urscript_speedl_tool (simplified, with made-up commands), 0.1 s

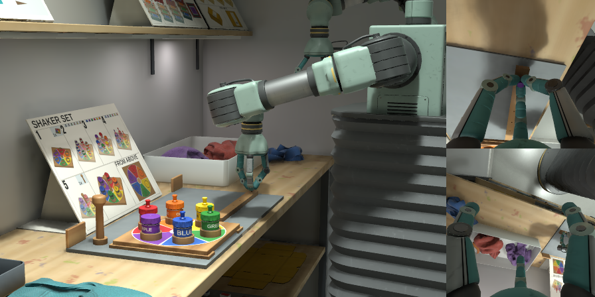R 303 142 2094, 0 100 0, -50 0 -87, 142, tips 0 -82 147, 71 41 147, -71 41 147. L 81 407 1816, 0 100 0, 94 0 35, 4, tips 0 10 145, 8 -5 145, -10 -5 145. Base. Camera 447, 0 16 99, 100 0 0

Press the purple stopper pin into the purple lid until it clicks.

right: speedl(in_tool([0.000, 0.000, 0.000, 0.00, 0.00, 0.00]), a=5)
right: rq_move(0)
right: set_thumb([0.000, 0.000, 0.000])
right: set_index([0.000, 0.000, 0.000])
right: set_middle([0.000, 0.000, 0.000])
left: speedl(in_tool([-0.073, -0.091, -0.095, 0.00, 0.00, 0.00]), a=5)
left: rq_move(255)
left: set_thumb([0.000, 0.000, 0.000])
left: set_index([0.000, 0.000, 0.000])
left: set_middle([0.000, 0.000, 0.000])
set_base([0.000, 0.000, 0.00])
